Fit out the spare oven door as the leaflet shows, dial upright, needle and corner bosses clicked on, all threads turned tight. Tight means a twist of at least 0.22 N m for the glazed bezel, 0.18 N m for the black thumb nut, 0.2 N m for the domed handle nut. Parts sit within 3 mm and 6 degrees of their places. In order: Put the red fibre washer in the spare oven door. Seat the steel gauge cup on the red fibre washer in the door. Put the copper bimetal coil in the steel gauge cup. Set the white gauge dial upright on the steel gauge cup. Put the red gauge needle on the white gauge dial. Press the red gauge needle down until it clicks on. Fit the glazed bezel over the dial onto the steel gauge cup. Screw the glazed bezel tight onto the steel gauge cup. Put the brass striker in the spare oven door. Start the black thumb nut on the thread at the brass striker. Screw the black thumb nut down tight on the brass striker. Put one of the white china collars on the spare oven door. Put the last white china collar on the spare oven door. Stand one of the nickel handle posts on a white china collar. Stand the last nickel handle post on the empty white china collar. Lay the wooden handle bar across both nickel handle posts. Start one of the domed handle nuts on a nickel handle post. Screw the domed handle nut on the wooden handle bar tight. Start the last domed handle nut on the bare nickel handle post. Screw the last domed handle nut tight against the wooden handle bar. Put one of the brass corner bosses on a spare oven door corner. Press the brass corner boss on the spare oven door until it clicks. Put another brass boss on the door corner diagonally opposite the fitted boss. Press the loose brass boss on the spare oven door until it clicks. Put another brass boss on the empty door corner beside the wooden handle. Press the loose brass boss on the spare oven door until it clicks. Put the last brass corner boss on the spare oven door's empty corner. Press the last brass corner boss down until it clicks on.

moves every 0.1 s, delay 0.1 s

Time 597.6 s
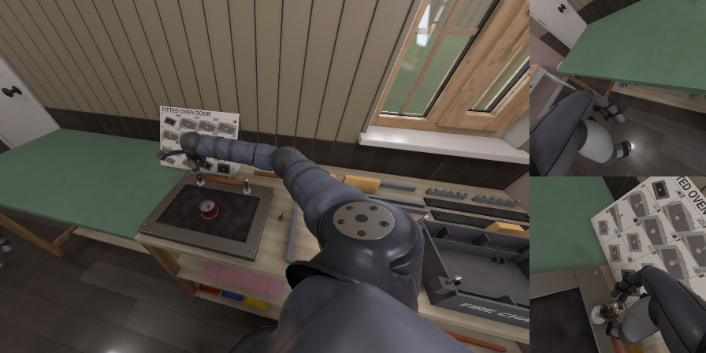C542 R429625395501600500454500589034t515522624i524571625m506571625r490540566l478539559e520581353 L336611300500600500560500420030t515476625i524431625m506431626r490460566l479461560e382574207 E449542

R501499501500456501500
R500498501500458501500
R500499500499459501500
R500500501499459501500
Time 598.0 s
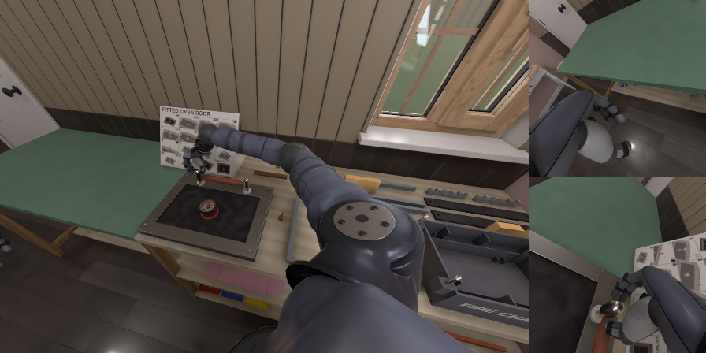C542 R429625395501600501406501533034t515522624i524571625m506571625r490540566l479539560e524578354 L335611300500600500560500420030t515476625i524431625m506431626r490460566l479461560e382574207 E449542

R500500501500459500500
R499500500500470500500
R499499499500486501500
hold
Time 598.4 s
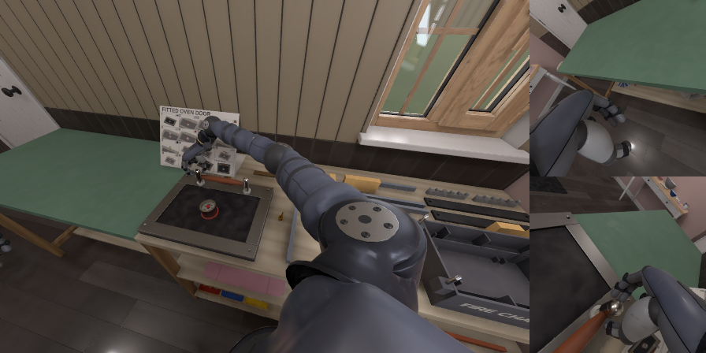C542 R429625395500600500402500480034t515522624i524571625m506571625r490540566l479539560e511577352 L336611299500600500560500420030t515476625i524431625m506431626r490460566l479461560e382574207 E449542

hold
hold
hold
Rt500504500i500496500m500495500
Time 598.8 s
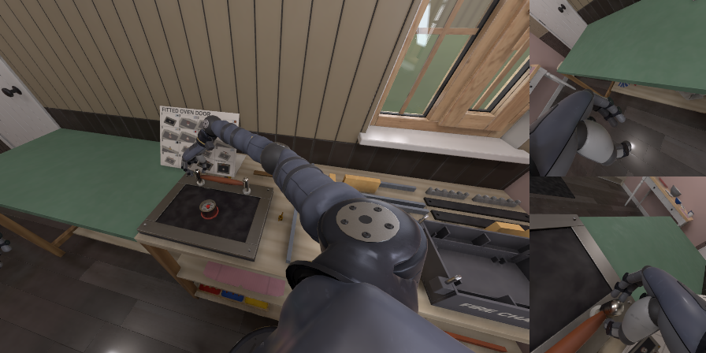C542 R429625395500600500403500477034t515522624i524571625m506571625r490540566l479539560e510577352 L335611299500600500560500420030t515476625i524431625m506431626r490460566l479461560e382574207 E449542

hold
Ri500496500m500495500
Rt500503500i500496500m500495500
Ri500496500m500495500
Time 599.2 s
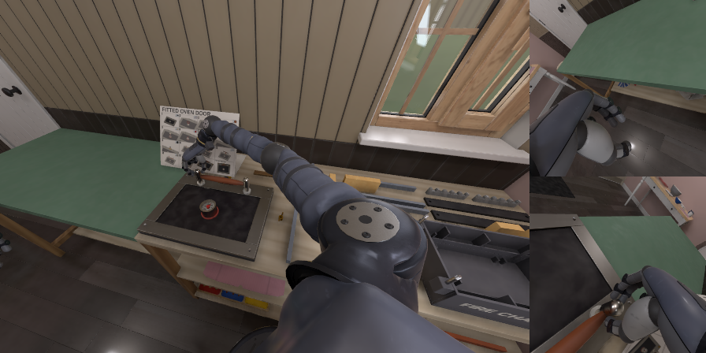C542 R429625395500600500403500477026t515526624i524568625m506567625r490540566l479539560e511577352 L336611300500600500560500420030t515476625i524431625m506431626r490460566l479461560e382574207 E449542

Rt500503500i500496500m500495500
Rt500500501i500496500m500495500
Rt501507498i499497499m500497498r500500499
Rt502521493i498491497m500491495r500500497l500500498
Rt504533486i498485494m499486492
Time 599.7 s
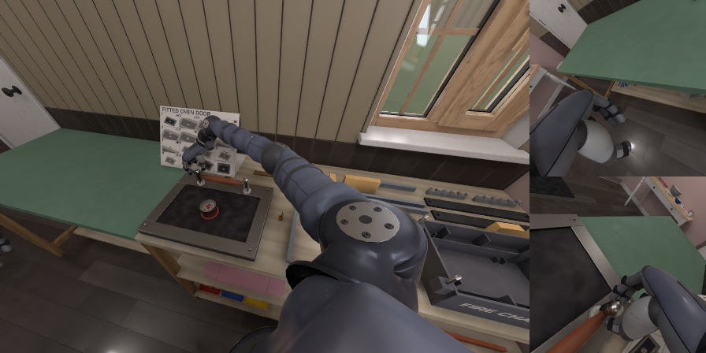C542 R429625395500600500403500477019t515528624i523563625m506561625r490540566l479539559e511577352 L336611300500600500560500420030t515476625i524431625m506431626r490460566l479461560e382574207 E449542

R501500500500505500500t504533486i498484494m499485493r500500497l501500497
R500499500501520499500t504533486i498482494m499484493r500500497
R500499499501535499500r500500497l501500497
R500500499500541501500r500500497
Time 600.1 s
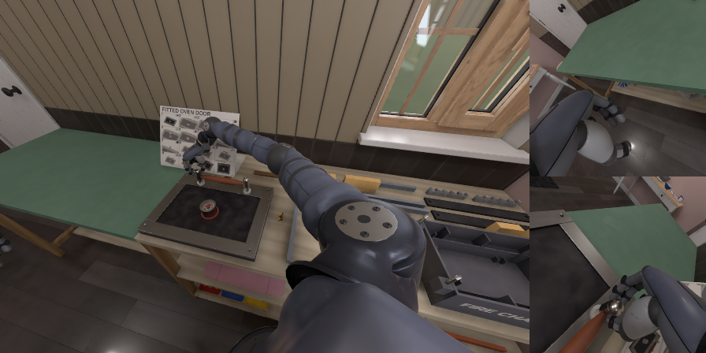C542 R429625396501600501400501496016t514530624i525562625m505560624r490540562l479539556e515578353 L336611300500600500560500420030t515476625i524431625m506431626r490460566l479461560e382574207 E449542

R500500499500541501500i496483493r500500497l500500498e520508501
R499500499500542500500t506533485r500500497l500500498e506518495
R499500499500546500500e494523491
R499500499500550500500
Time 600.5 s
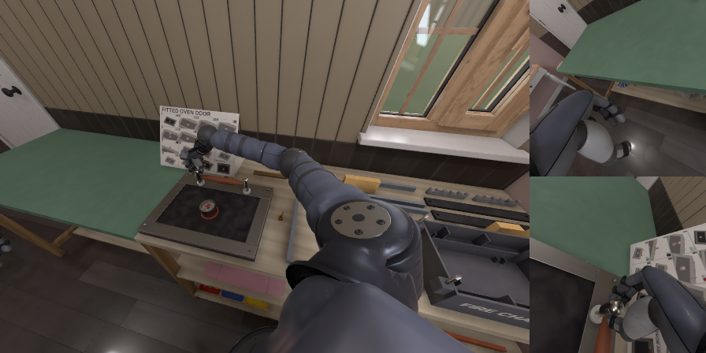C542 R429625395500600501412500548015t513530624i525562625m505559624r491540559l479539554e524582353 L335611299500600500560500420030t515476625i524431625m506431626r490460566l479461560e382574207 E449542

R498500500500553500500r499501499l500501499
R498500500500554500500
R498500500500555500500
R498500501500555500500t507534485r500501499l500501499
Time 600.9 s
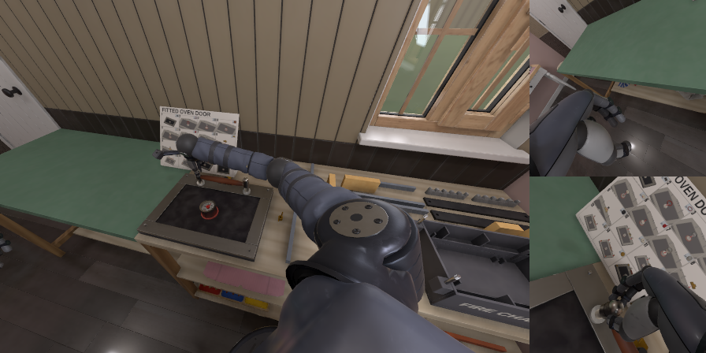C542 R429625395500600500469500595015t514530624i524562625m505559624r490540558l479540552e514588349 L335611300500600500560500420030t515476625i524431625m506431626r490460566l479461560e382574207 E449542

R497500501500552499500
R497500501500549499500
R498500501500536499500m501486493r500502499l500501499
R498500501500517500500
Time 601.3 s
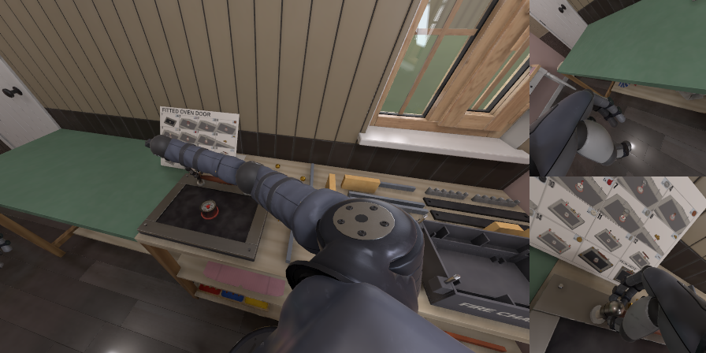C542 R429625396500600501549500587016t512529624i524561625m504559625r490541557l478541551e493585342 L335611300500600500560500420030t515476625i524431625m506431626r490460566l479461560e382574208 E449542

hold
hold
R499501501t510535485
hold
